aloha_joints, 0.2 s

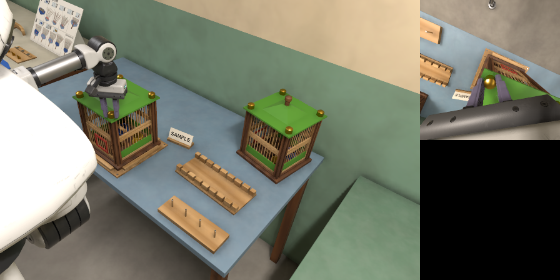R joints -91 94 83 97 85 97 137, 625 354 250, 0 0 -100, -59 81 0, 25. Torso joints 675. Base. Camera 100 -441 889, 63 46 -63, 63 -77 7
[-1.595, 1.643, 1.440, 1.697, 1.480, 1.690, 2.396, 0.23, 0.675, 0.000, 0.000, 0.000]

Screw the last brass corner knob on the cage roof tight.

[-1.592, 1.629, 1.427, 1.697, 1.492, 1.706, 2.778, 0.36, 0.673, 0.000, 0.000, 0.000]
